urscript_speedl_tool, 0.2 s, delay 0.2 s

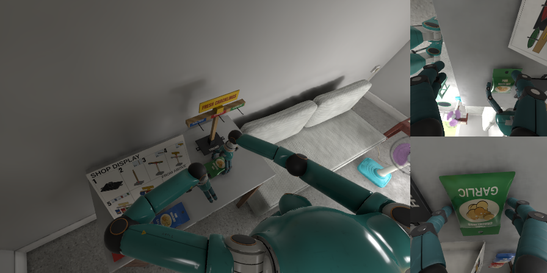R 166 949 485, -20 97 -16, 55 -2 -83, 101, tips 0 -59 147, 12 59 147, -12 58 147. L 81 862 317, 24 96 12, -48 1 88, 121, tips 0 70 145, 12 -68 146, -12 -69 146. Base. Camera 968, 7 81 58, 100 -9 0

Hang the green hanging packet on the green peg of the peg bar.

speedl(in_tool([0.000, 0.000, 0.000, 0.00, 0.00, 0.00]), a=5) # right
rq_move(82) # right
set_thumb([0.000, 0.069, 0.000]) # right
set_index([0.000, -0.064, 0.001]) # right
set_middle([0.000, -0.054, 0.001]) # right
speedl(in_tool([0.000, 0.000, 0.000, 0.00, 0.00, 0.00]), a=5) # left
rq_move(9) # left
set_thumb([0.000, 0.000, 0.000]) # left
set_index([0.000, 0.000, 0.000]) # left
set_middle([0.000, 0.000, 0.000]) # left
set_base([0.000, 0.000, 0.00])
